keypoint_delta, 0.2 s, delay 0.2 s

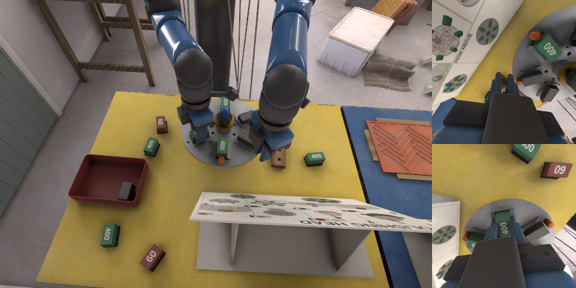R -41 545 393, 0 100 0, -43 0 90, 26. L 124 518 314, 0 100 0, -44 0 90, 14. Base. Camera 645, 1 84 55, 100 -1 0

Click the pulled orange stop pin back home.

R501501500506501486493501513 L501500500505500488493500512 B500500500
